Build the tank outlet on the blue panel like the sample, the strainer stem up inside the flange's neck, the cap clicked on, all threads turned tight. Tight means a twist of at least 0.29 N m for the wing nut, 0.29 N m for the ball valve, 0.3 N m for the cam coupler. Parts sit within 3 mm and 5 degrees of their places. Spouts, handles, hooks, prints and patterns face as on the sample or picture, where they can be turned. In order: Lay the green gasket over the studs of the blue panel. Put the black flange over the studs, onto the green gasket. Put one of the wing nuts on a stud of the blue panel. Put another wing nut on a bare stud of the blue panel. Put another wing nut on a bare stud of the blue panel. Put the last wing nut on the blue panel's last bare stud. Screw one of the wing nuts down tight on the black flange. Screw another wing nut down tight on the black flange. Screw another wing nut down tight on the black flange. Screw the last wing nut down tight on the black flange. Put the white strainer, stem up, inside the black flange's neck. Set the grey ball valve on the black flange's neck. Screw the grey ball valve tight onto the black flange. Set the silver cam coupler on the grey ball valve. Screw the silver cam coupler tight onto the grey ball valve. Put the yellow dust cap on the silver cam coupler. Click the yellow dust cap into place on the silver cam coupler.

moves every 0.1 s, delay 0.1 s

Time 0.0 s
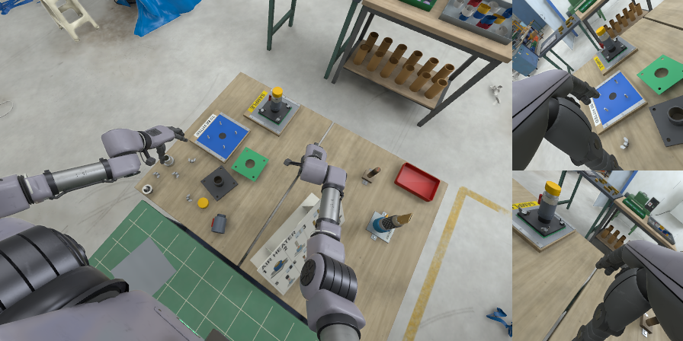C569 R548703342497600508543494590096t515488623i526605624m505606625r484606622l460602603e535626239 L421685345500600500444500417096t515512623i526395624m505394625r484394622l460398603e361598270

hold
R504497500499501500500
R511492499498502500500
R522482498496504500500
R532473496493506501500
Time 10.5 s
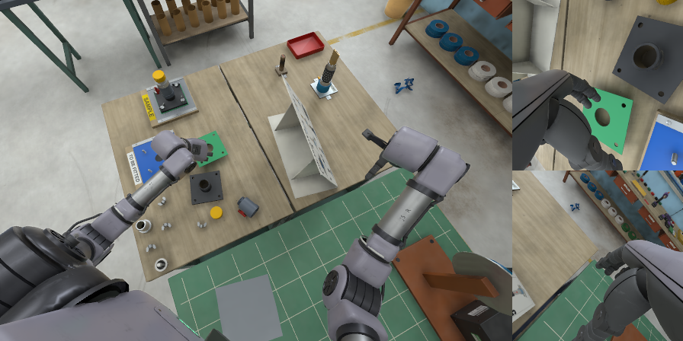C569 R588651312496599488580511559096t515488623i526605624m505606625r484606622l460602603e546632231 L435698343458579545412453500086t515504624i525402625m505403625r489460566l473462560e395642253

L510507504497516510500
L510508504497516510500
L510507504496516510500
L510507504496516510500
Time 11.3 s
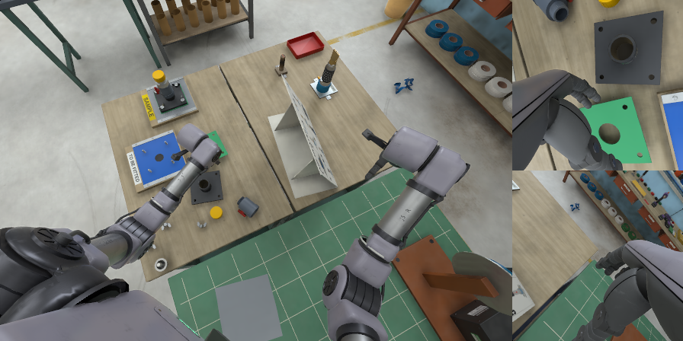C569 R588651312496599488580511559096t515488623i526605624m505606625r484606622l460602603e546632231 L444703346461573556438434542086t515504624i525402625m505403625r489460566l473462560e417649259

L510506504497516510500
L509506504496516510500
L508505503496514508500
L506503503497511506500
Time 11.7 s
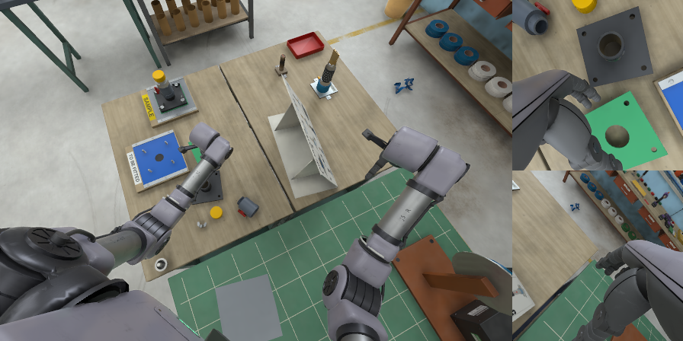C569 R588651312496599488580511559096t515488623i526605624m505606625r484606622l460602603e546632231 L448706348465571561459430558086t515504624i525402625m505403625r489460566l473462560e427650262

L503502501
L501501500500502501500
hold
hold
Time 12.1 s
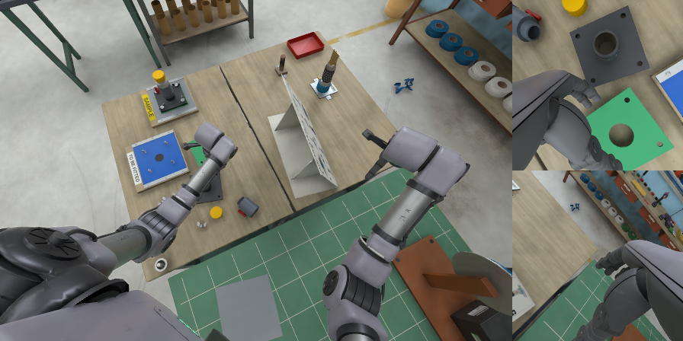C569 R588651312496599488580511559096t515488623i526605624m505606625r484606622l460602603e546632231 L449706349467571563467429562086t515504624i525402625m505403625r489460566l473462560e431650263

L500505500t500498500i500502500m500501500
L500511501t500495500i499506500m500505500
L500518501t500494500i499506500
L500521501t500494500i499506500m500505500
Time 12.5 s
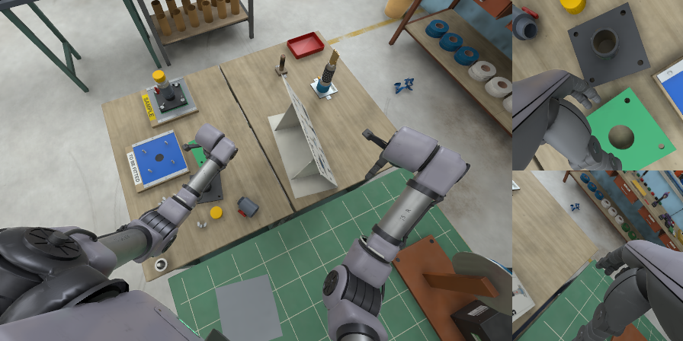C569 R588651312496599488580511559096t515488623i526605624m505606625r484606622l460602603e546632231 L449710349467571562467429562080t515500624i525406625m505405625r489460566l473462560e431650263

L500522500t500494500i499506500m500505500
L500520500t500494500i499506500m500505500
L501515500t500495500i499506500m500505500
L500509500t500495500i499506500m500505500
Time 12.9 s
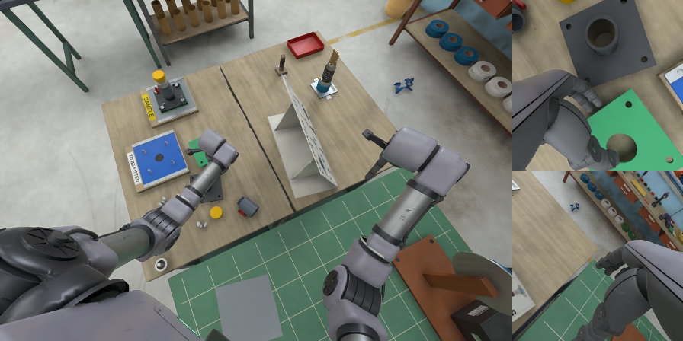C569 R588651312496599488580511559096t515488623i526605624m505606625r484606622l460602603e546632231 L449718349467571562466429562066t515493624i524414625m505411625r489460566l473462560e433649264

L500505500t500495500i499506500m500505500
Lt500495500i499505500m500505500
Lt500496500i500505500m500505500
Lt500496500i500505500m500505500
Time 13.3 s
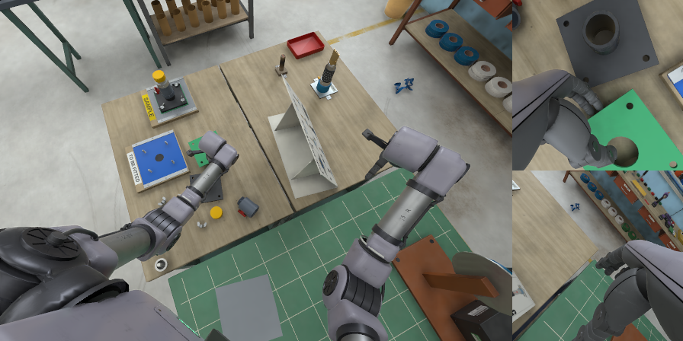C569 R588651312496599488580511559096t515488623i526605624m505606625r484606622l460602603e546632231 L449720349467571563466429562053t515488624i523421625m505417625r489460566l473462560e434649264

Lt500496500i500505500m500505500
Lt500496500i500505500m500505500
Lt500496500i500504500m500505500
Lt500496500i500504500m500505500
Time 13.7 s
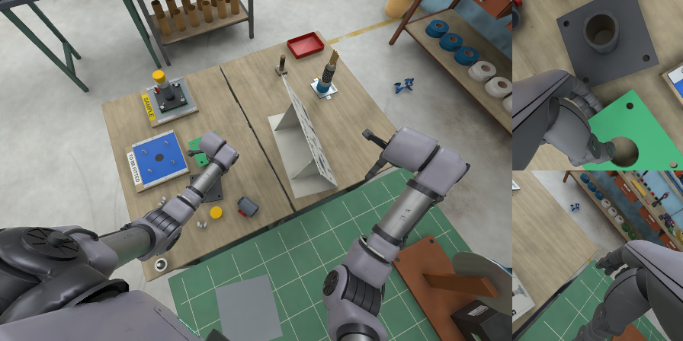C569 R588651312496599488580511559096t515488623i526605624m505606625r484606622l460602603e546632231 L449720349467571563466429562043t515483624i523427625m505424625r489460566l473462560e434649264

Lt500496500i500504500m500505500
Lt500496500i500504500m500505500
Lt500496500i500504500m500505500
Lt500496500i500504500m500505500
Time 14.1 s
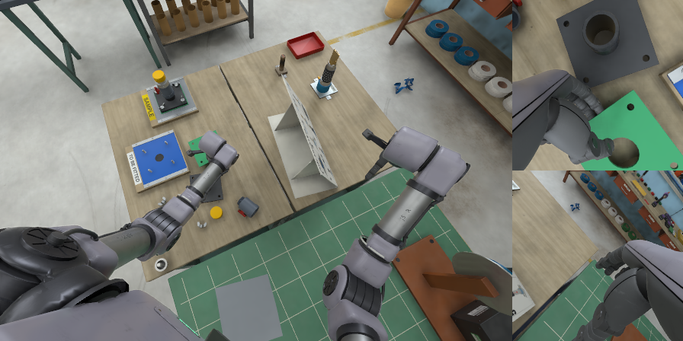C569 R588651312496599488580511559096t515488623i526605624m505606625r484606622l460602603e546632231 L449720349467571563466429562033t515478624i522432625m505430625r489460566l473462560e434649264

Lt500496500i500504500m500505500
Lt500496500i500505500m500505500
Lt500496500i500505500m500505500
Lt500496500i500505500m500505500
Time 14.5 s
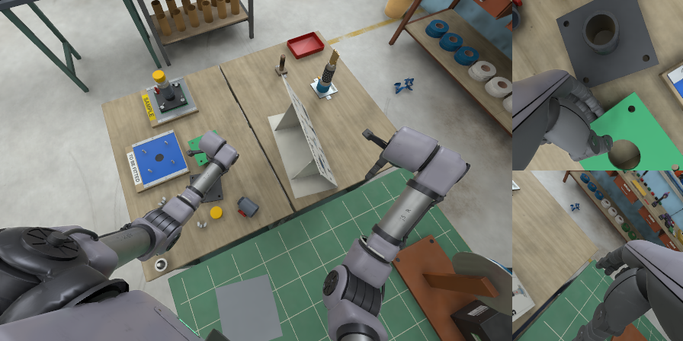C569 R588651312496599488580511559096t515488623i526605624m505606625r484606622l460602603e546632231 L449720349467571563466429562023t515474624i522437625m505436625r489460566l473462560e434649264

Lt499496500i500505500m500505500
Lt499495500i500505500m500505500
Lt500495500i500505500m500506500
Lt500495500i499505500m500506500
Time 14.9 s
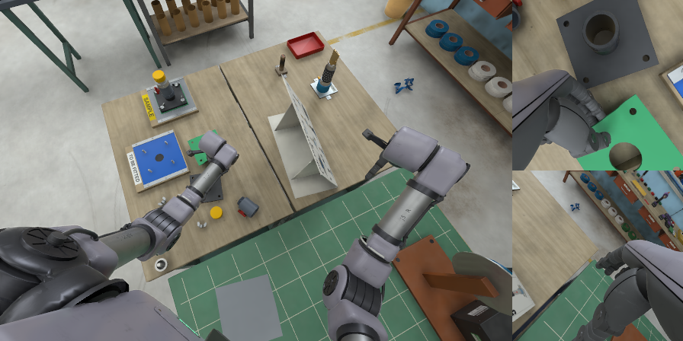C569 R588651312496599488580511559096t515488623i526605624m505606625r484606622l460602603e546632231 L449720349467571563466429562012t515469624i521442625m505442626r489460566l473462560e434649264

Lt500495500i499506500m500506500
Lt500495500
Lt500495500m500503499
Lt502484494i499509496m500508495r500500499l500500499
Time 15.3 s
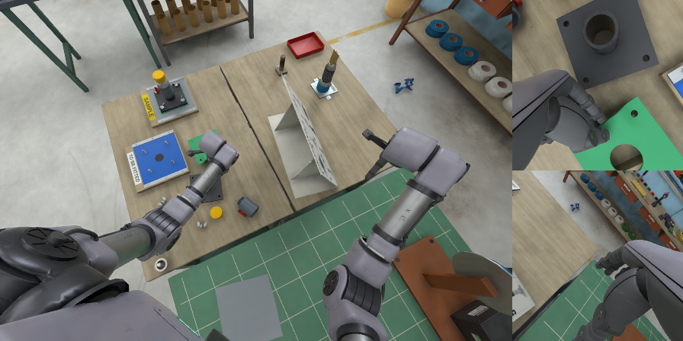C569 R588651312496599488580511559096t515488623i526605624m505606625r484606622l460602603e546632231 L449720349467571563466429562002t515465625i521448626m505448626r489460566l473462560e434649264

Lt504469484i499517491m500515490r500500497l500500497
Lt507458474i498523487m500521486
L500499499t507460475i498522488m500520487r500500497
L500492499t507461476r500500497l500500498
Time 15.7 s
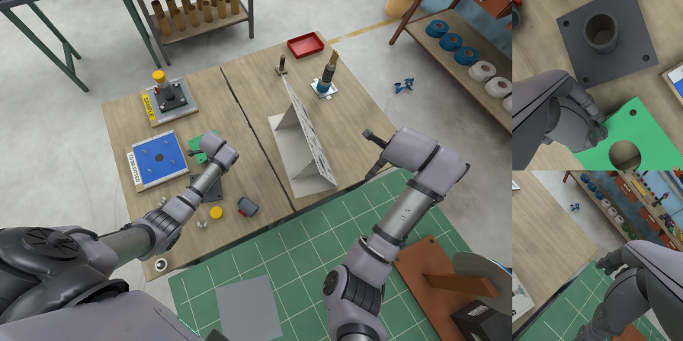C569 R588651312496599488580511559096t515488623i526605624m505606625r484606622l460602603e546632231 L449720349467571563466429562000t515461623i521449625m505449624r489460563l473462557e434649264

L499483500i498523488l500500498
L496469501503500501500t507462477r500500497l500500498
L491459500506500501500r500499497l500500498
L482458498511499502500
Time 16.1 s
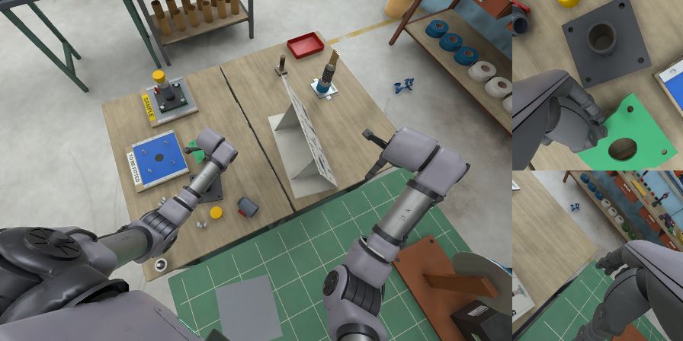C569 R588651312496599488580511559096t515488623i526605624m505606625r484606622l460602603e546632231 L448711349466569564467427560000t515460623i521449625m505450624r489460560l473462555e432650262

L471467496516498504500r500499498l500499498
L461479494518498506500
L454488492517498508500m500519488r500499498l500499498
L449494491516499510500
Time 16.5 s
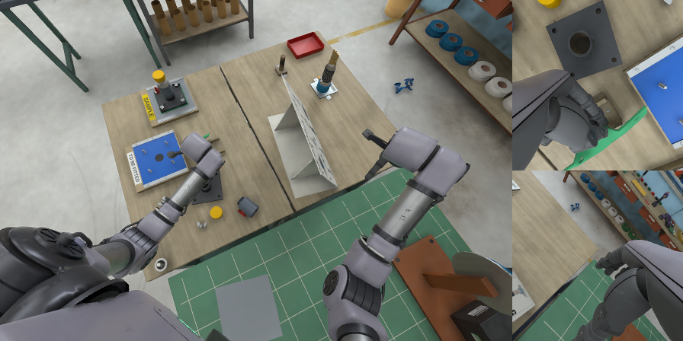C569 R588651312496599487580511559096t515488623i526605624m505606625r484606622l460602603e546632231 L435698348461552576471415543000t515461623i521449625m505450624r488459557l473462553e420650253

L448498489515500510500
L446501488514501510500r500499499l500499499
L446503489513501510500
L449507490510502508500
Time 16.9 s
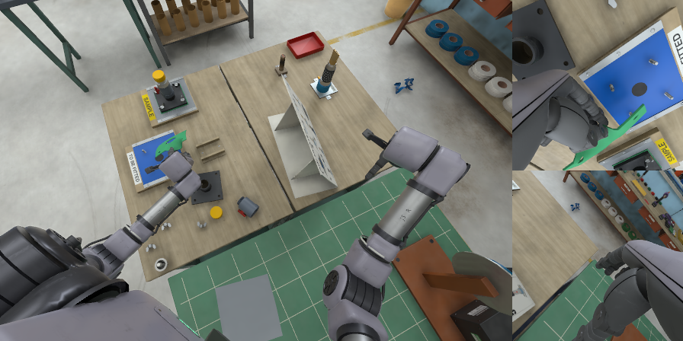C569 R588651312496599487580511559096t515488623i526605624m505606625r484606622l460602603e546632231 L413697343455529584483404524000t515461623i521449625m505450624r488457556l472461551e401646242

L454512490508503506500
L464514492505504504500
L478514495502503503500
L491508498500502501500
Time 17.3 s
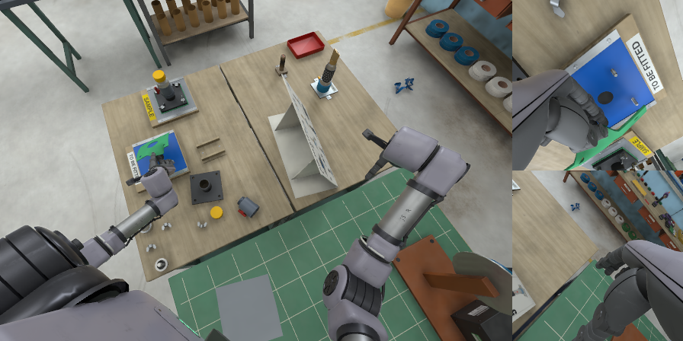C569 R588651312496599488580511559096t515488623i526605624m505606625r484606622l460602603e546632231 L396701340457518589492402516000t515461623i521449625m505450624r488457555l472460551e387639237

hold
hold
hold
hold
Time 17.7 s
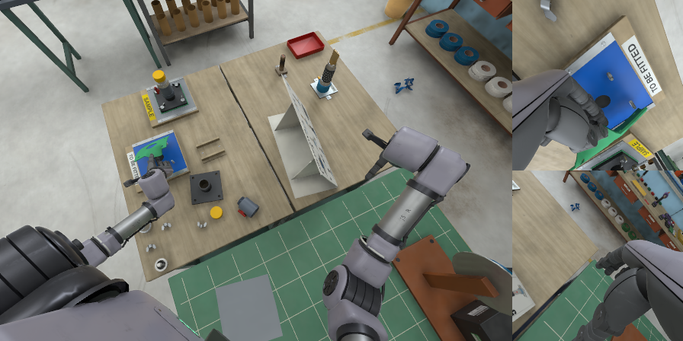C569 R588651312496599488580511559096t515488623i526605624m505606625r484606622l460602603e546632231 L395702340458518589492402516000t515461623i521449625m505450624r488457555l472460551e386638236

hold
L499504500499500504500
L498508500497501507500
L499513500497501508500
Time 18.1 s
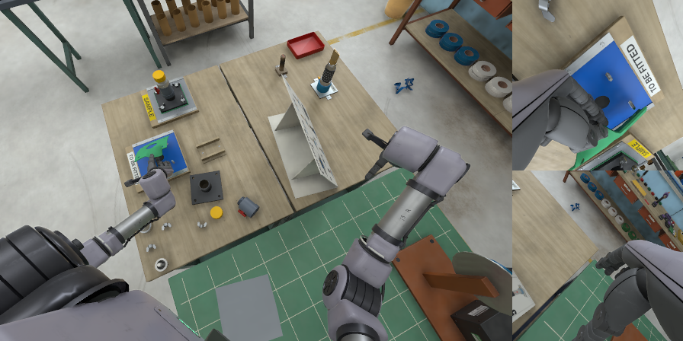C569 R588651312496599488580511559096t515488623i526605624m505606625r484606622l460602603e546632231 L394703340457517589496402517000t515461623i521449625m505450624r488457555l472460551e387638236

L499515500497501506500
L500516498497500503500
L501514496497500501500
L502513494497500499500i498524487m500518489l500499500
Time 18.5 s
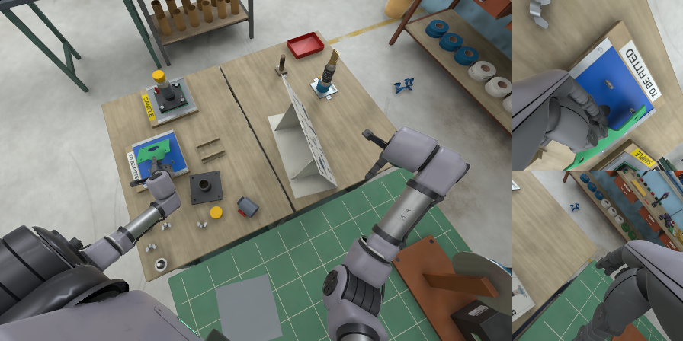C569 R588651312496599488580511559096t515488623i526605624m505606625r484606622l460602603e546632231 L394709339457518589503402521000t515461623i521449625m505450624r488457555l472460551e392642237

L503512492495500498500
L504511492493500496500
L504509492491500495500
L502507494488499494500
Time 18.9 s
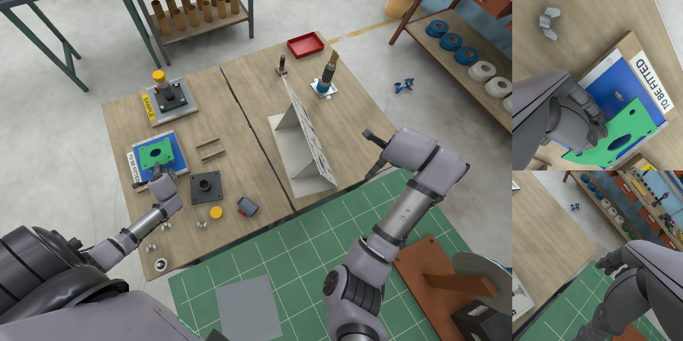C569 R588651312496599488580511559096t515488623i526605624m505606625r484606622l460602603e546632231 L396715336458527587499404529000t515461623i521449625m505450624r488457555l472459551e394643237

L501505496485499493500
L501504498483500493500
L501503500483501492500
L502503500486500493500
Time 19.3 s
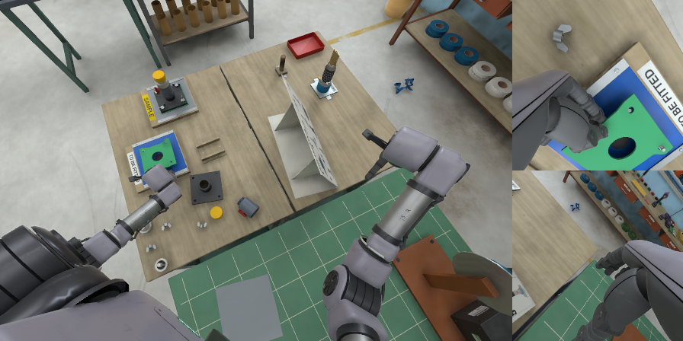C569 R588651312496599488580511559096t515488623i526605624m505606625r484606622l460602603e546632231 L396717334461548579490413549000t515461623i521449625m505450625r488457555l472459551e391641241

L501502499489500495500
hold
hold
L502501498
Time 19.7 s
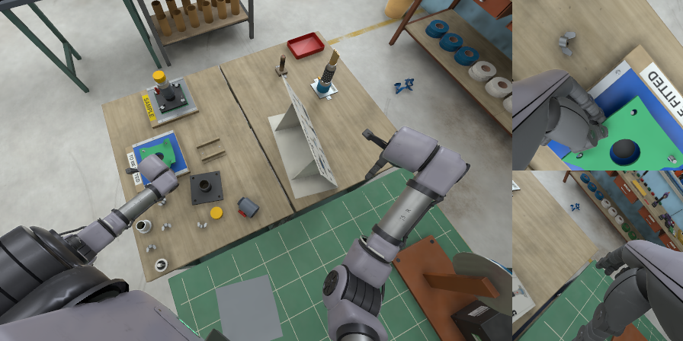C569 R588651312496599488580511559096t515488623i526605624m505606625r484606622l460602603e546632231 L396718334465560572486420559000t515461623i521449625m505450625r488457555l472459551e388639246

hold
L503500499500499499500
L505499501500496499500
L507497504500493500500
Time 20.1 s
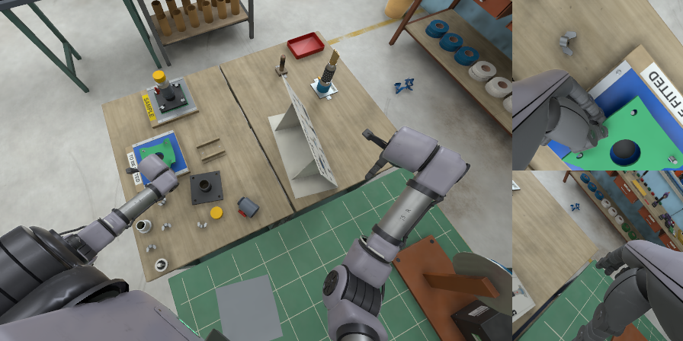C569 R588651312496599488580511559096t515488623i526605624m505606625r484606622l460602603e546632231 L396718334465560572485421559000t515461623i521449625m505450625r488457555l472459551e388639247

L507498503
L504499500
L501501498500501499500
L500503497500503499500
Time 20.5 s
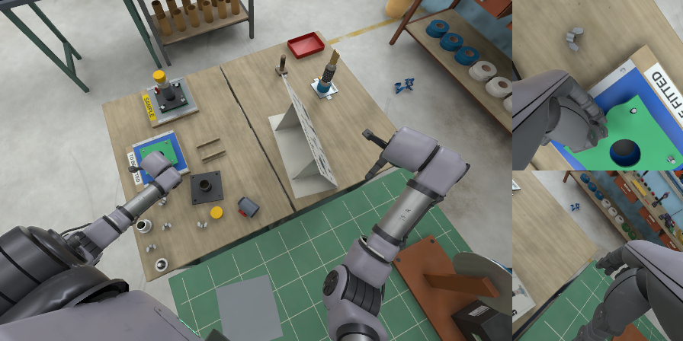C569 R588651312496599488580511559096t515488623i526605624m505606625r484606622l460602603e546632231 L397718335461560570482421558000t515461623i521449625m505449625r488457555l472459551e390640248

L500505496500503500500
L501507496
L501505497
hold
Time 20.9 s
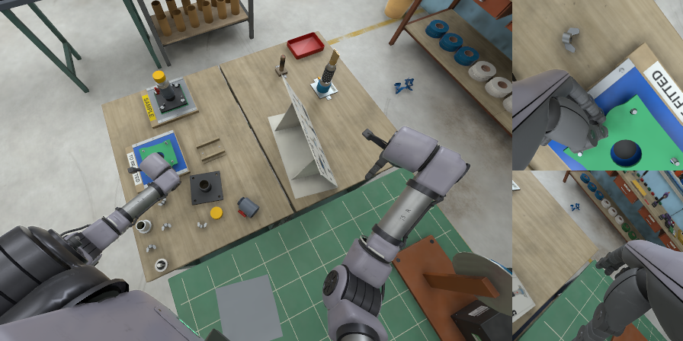C569 R588651312496599488580511559096t515488623i526605624m505606625r484606622l460602603e546632231 L397720335463560571484421559000t515461623i521449625m505450625r488457555l472459551e390640248

hold
Lt504470485i498518491m500515491
Lt501489496i499506497m500505497
Lt500501500i500499500m500499500
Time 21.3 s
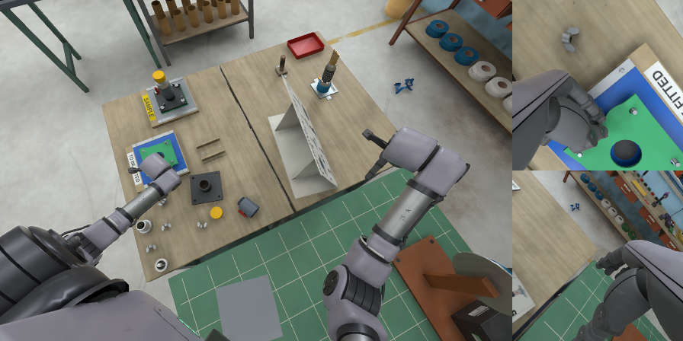C569 R588651312496599488580511559096t515488623i526605624m505606625r484606622l460602603e546632231 L397720335463560571484421559000t515461623i521449625m505449625r488457555l472459551e390640248

hold
Li500499500m500499500
Lt500499500i500499500
Lt500501499i500497499m500497499
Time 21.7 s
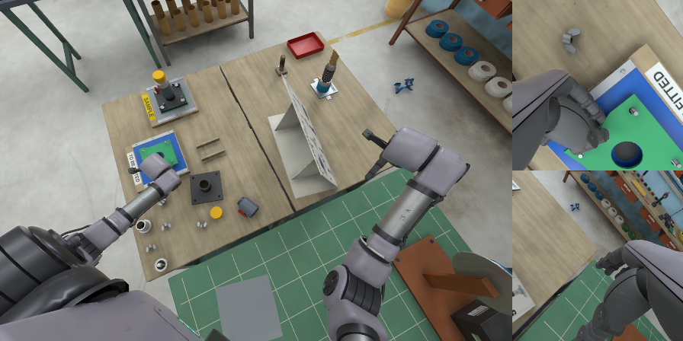C569 R588651312496599488580511559096t515488623i526605624m505606625r484606622l460602603e546632231 L397720335463560571484421559002t515464624i521447625m505448626r488457555l472459551e390640248

Lt500505499i501492499m500490499r500501503l500501502
Lt500507500i501492500m500488500r500501505l501502505
Lt500504501m500486502r500501506l501502506
Lt500500501m500486503r500501505l500502505
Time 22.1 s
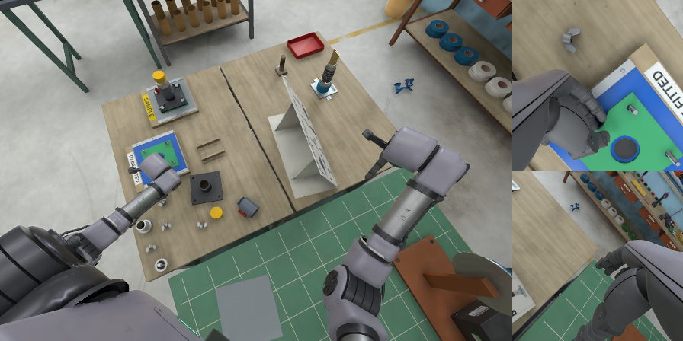C569 R588651312496599488580511559096t515488623i526605624m505606625r484606622l460602603e546632231 L397719335463560571484421559012t515469623i522440625m505445622r488458559l473461554e390640248

L502503493m500486503r500501505l500501503
L504502489m500485504r500501504l500500502
L506502485m500485504r500501503
L506501483m500484505l500500501
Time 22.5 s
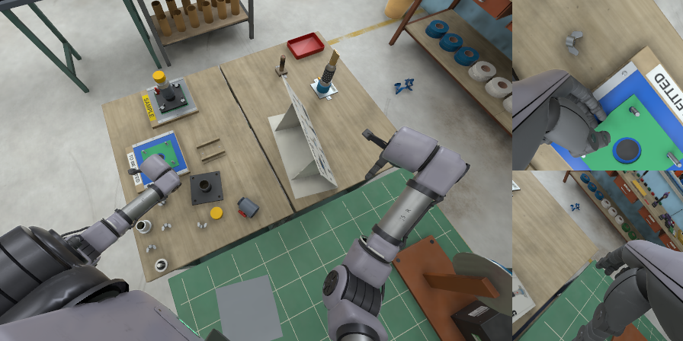C569 R588651312496599488580511559096t515488623i526605624m505606625r484606622l460602603e546632231 L398719333463560571483421559013t515468624i522439625m505443622r489459565l473462559e390640246

L508496480m500484505
L509489479m500485505
L507486483
L504485492m500507499
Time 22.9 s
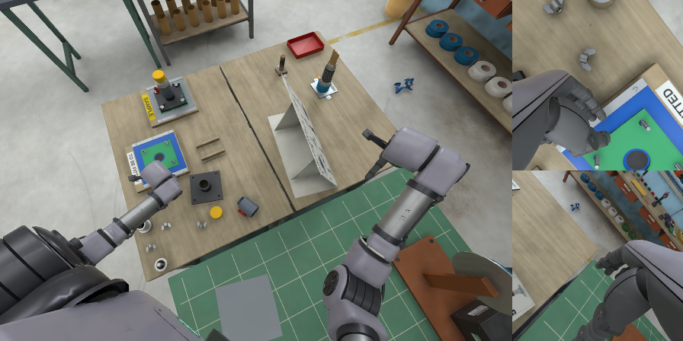C569 R588651312496599487580511559096t515488623i526605624m505606625r484606622l460602603e546632231 L401715326463561570483421559020t515468624i522439625m505427627r489460566l473462559e388639241

L501491498m500511498
L500496499m500510498
Lm500505499
hold
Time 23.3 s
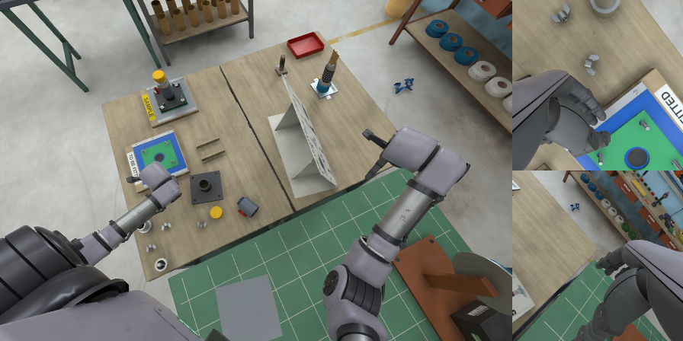C569 R588651312496599488580511559096t515488623i526605624m505606625r484606622l460602603e546632231 L402712324463560571483421559015t515468624i522439625m505437626r489460566l473462559e386638239

L500500501501500500500t500502500i500497500m500498500
L503499500503498498500t500506500i501494500m500494500
L506497498506495496500t500509500i501491500m500491500
L509495497509493494500t500511500i501489500m500490500
L510494497512491493500t500511500i501489500m500489500
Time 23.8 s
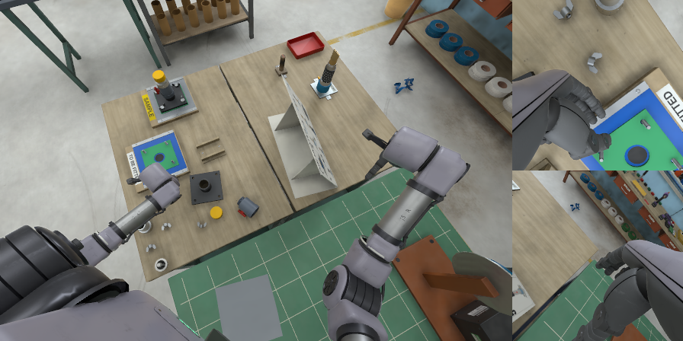C569 R588651312496599488580511559096t515488623i526605624m505606625r484606622l460602603e546632231 L403712324462558572480419555025t515473624i522433625m505433625r489460566l473462559e386638237

L512493497513489492500t500511500i501489500m500489500
L512493497513489491500t500512500i501489500m500489500
L512493498513490491500t500512500i501489500m500489500
L511493498513491491500t500512500i501489500m500489500
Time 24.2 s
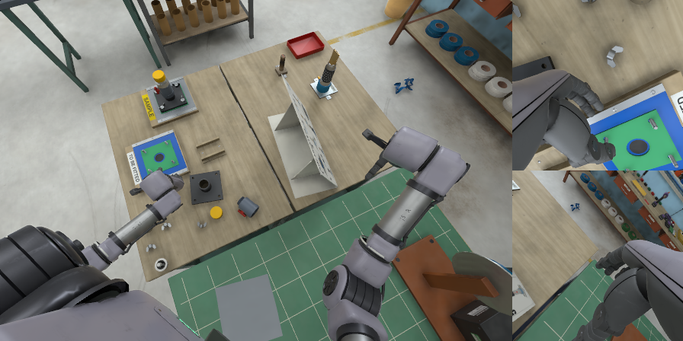C569 R588651312496599488580511559096t515488623i526605624m505606625r484606622l460602603e546632231 L407709323457550575464414536053t515487624i524419625m505419626r489460566l473462559e387638231

L512493497513490490500t500511500i501490500m500489500
L511493497513491490500m500493500
L512493498513491489500
L511493498512491489500
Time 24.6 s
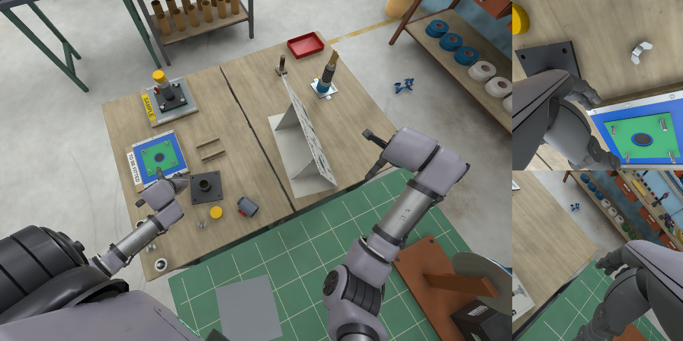C569 R588651312496599488580511559096t515488623i526605624m505606625r484606622l460602603e546632231 L412705322453542578448415514080t514501624i525406625m505406626r489460566l473462559e389638224

L512493498512491488500
L512494498512492488500
L514496497512492488500
L515498497512492487500
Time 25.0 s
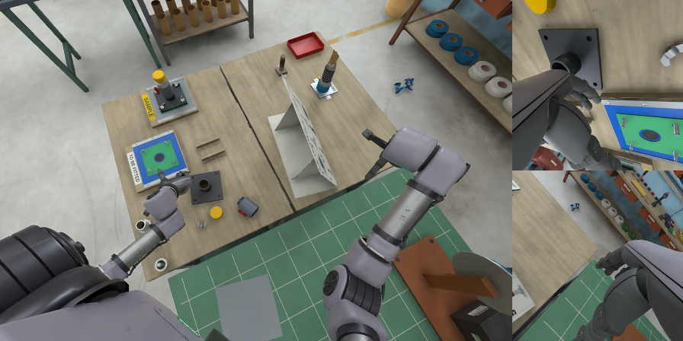C569 R588651312496599488580511559096t515488623i526605624m505606625r484606622l460602603e546632231 L417702322449536578435425492081t514502624i525406625m505405626r489460566l473462559e392638218

L516500497511493486500
L516501497509494486500
L517502497507495486500
L518502497507495486500
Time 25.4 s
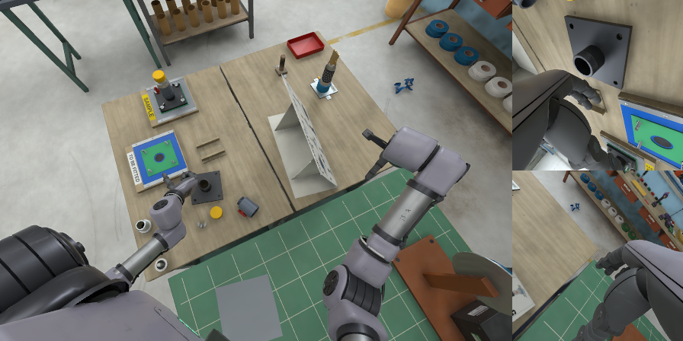C569 R588651312496599488580511559096t515488623i526605624m505606625r484606622l460602603e546632231 L423702320447534578424440474081t514502624i525406625m505405626r489460566l473462559e395639214

L517503497506496486500
L516503497504497486500
L516503497503497486500
L517503497503497486500
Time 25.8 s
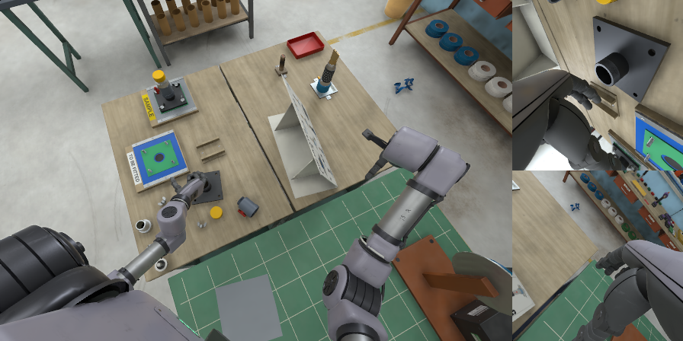C569 R588651312496599488580511559096t515488623i526605624m505606625r484606622l460602603e546632231 L430703319449538577416459465081t514502624i525406625m505405626r489460566l473462559e397639213

L517504496502497486500
L516505496501498485500
L516506496500498485500
L514508496500498486500
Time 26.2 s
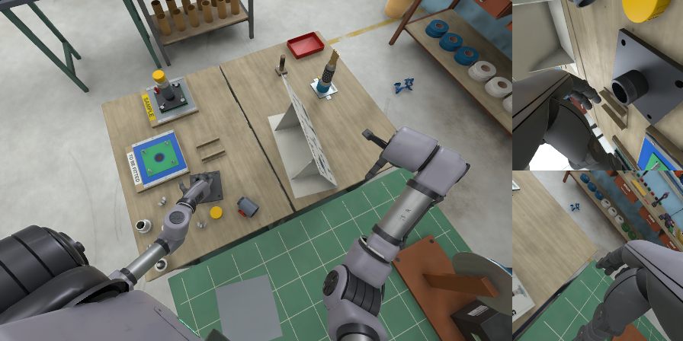C569 R588651312496599488580511559096t515488623i526605624m505606625r484606622l460602603e546632231 L438705317454545577411477460081t514502624i525406625m505405626r489460566l473462559e398640214

L514511494499497486500
L512512494498498487500
L509512494498498489500
L505510496498498493500
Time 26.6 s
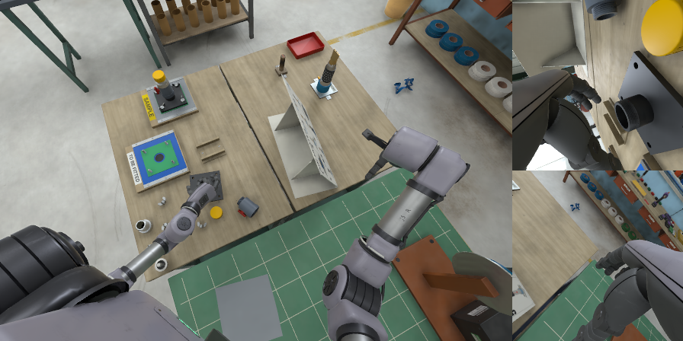C569 R588651312496599488580511559096t515488623i526605624m505606625r484606622l460602603e546632231 L444709315461554575410494457081t514502624i525406625m505405626r489460566l473462559e397640216

L502506497499499496500
L501502499499500498500
hold
hold
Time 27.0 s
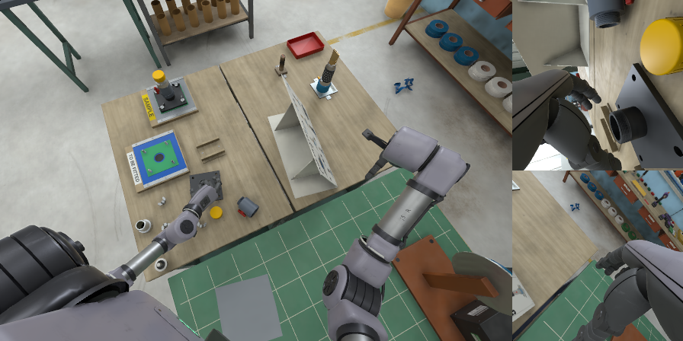C569 R588651312496599488580511559096t515488623i526605624m505606625r484606622l460602603e546632231 L445712314464558573410500456081t514502624i525406625m505405626r489460566l473462559e397640217

hold
hold
L499505502t501497500i500504500m500503500
L498511503t501495500i499506500m500505500
L498516505501500500500i499506500
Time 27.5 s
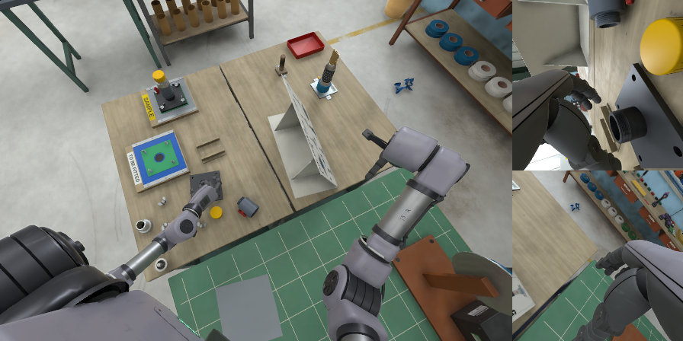C569 R588651312496599488580511559096t515488623i526605624m505606625r484606622l460602603e546632231 L445713314464558573410500456080t515501624i525406625m505406626r489460566l473462559e397640217

L498517506t500496500i499506500m500505500
L498515505t500495500i499506500m500505500
L498510504i499506500m500505500
L499506502t500496500i499505500m500505500
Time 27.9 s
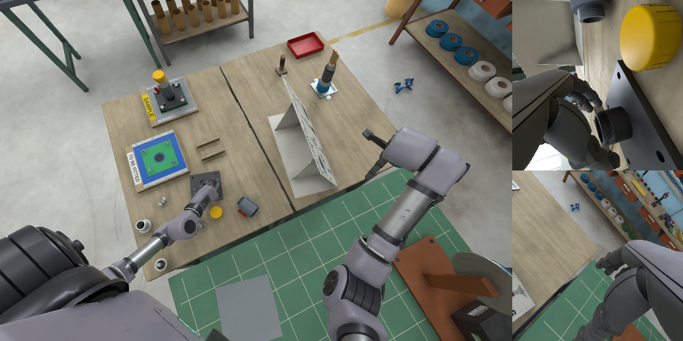C569 R588651312496599488580511559096t515488623i526605624m505606625r484606622l460602603e546632231 L444719316464557574410500456067t515495624i524415625m505412626r489460566l473462559e398642222

Lt500496500i499505500m500505500
Lt500496500i500505500m500505500
Lt500496500i500505500m500505500
Lt500496500i500505500m500505500
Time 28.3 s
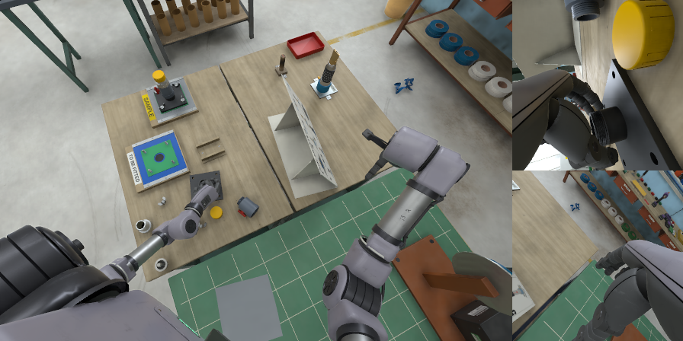C569 R588651312496599488580511559096t515488623i526605624m505606625r484606622l460602603e546632231 L444721317464557574410500456056t515490624i523421625m505418626r489460566l473462559e398643223

Lt500496500i500505500m500506500
Lt500496500i500500501m500506500
Lt500495500i500499500m500506500
Lt499500500m500506500
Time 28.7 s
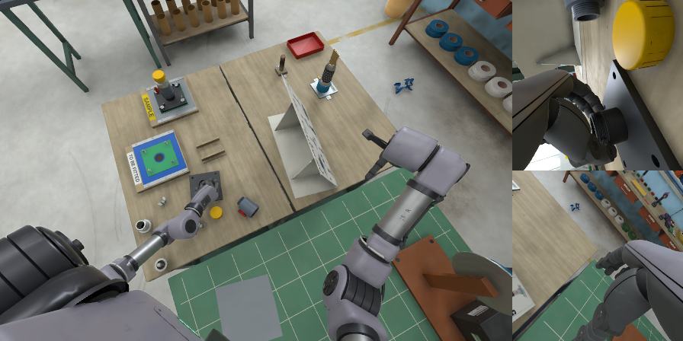C569 R588651312496599488580511559096t515488623i526605624m505606625r484606622l460602603e546632231 L444721317464557574410500456046t515486624i523425626m505425626r489460566l473462559e398643223

Lt501484497i499510498m500508497r500500499l500500499
Lt502466491i499518496m500516494r500500497l500500497
Lt504453483i498524493m500521490
Lr500500497
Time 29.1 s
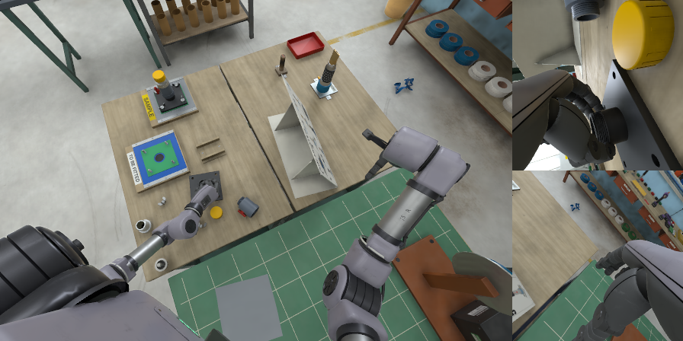C569 R588651312496599488580511559096t515488623i526605624m505606625r484606622l460602603e546632231 L444721317464557574410500456041t515484624i523427625m505428625r489460564l473462557e398643223

Lt505454483i498525493m500524490r500500497l500500498
Ll500500498
Lr500500497l500500498
L500498500t505454482i498524493r500499497l500499498
L499492500
